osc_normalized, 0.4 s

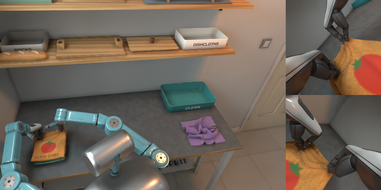R 699 84 898, -5 4 -100, 99 -16 -5, 0, tips 14 39 124, 22 49 125, 4 46 125. L 728 205 867, -6 -6 -100, -68 73 0, 0, tips 12 -47 123, 21 -44 123, 1 -52 127. Base. Camera -271 250 1950, 59 -49 -64, -59 -81 7

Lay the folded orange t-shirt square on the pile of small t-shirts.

[0.000, 0.000, 0.000, 0.000, 0.000, 0.000, 0.99, 0.000, 0.000, 0.000, 0.000, 0.000, 0.000, 0.000, 0.000, 0.000, 0.025, -0.019, 0.107, 0.000, 0.000, 0.000, 1.00, 0.000, 0.000, 0.000, 0.000, 0.000, 0.000, 0.000, 0.000, 0.000, 0.000, 0.000, 0.000]
